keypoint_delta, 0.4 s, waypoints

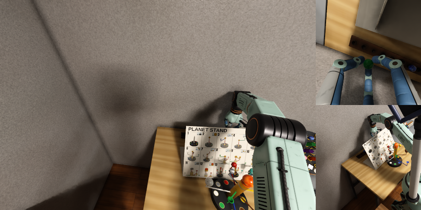R 487 603 518, 10 99 -4, -95 11 28, 21, tips 0 -18 146, 16 9 146, -15 9 146. Base. Camera 733, 0 61 79, 100 0 0

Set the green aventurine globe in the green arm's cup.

R438438505494498485522497475t500503499i497498499m503497498 B500500500
